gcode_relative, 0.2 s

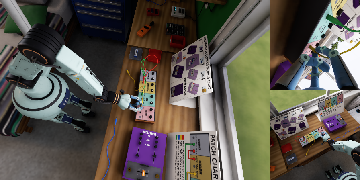R 591 -3 966, 88 5 -47, 47 3 88, 17, tips 0 28 102, 9 5 147, -10 5 146. Base. Camera 555 -274 1759, -1 43 -90, 98 17 6

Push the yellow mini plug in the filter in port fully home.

G91 G1 X0.0 Y0.0 Z0.0 A0.0 B0.0 C0.0 S31.0
M100 (index) 13.4 10.7 3.8
M100 (middle) -13.4 9.2 3.7
